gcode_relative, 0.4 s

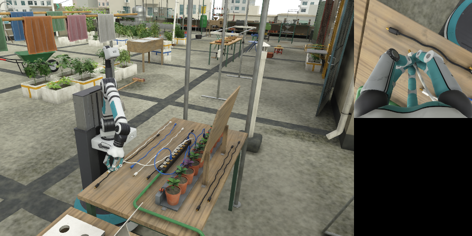R 388 -405 74, -17 -32 -93, 44 82 -36, 7, tips 0 -7 138, 10 -5 145, 10 9 142, -10 9 143, -9 -4 144. Base. Camera 1269 -1428 983, -38 83 -40, 91 42 3

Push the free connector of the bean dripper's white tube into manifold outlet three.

G91 G1 X21.4 Y50.8 Z71.3 A4.4 B-6.3 C-7.6 S29.1
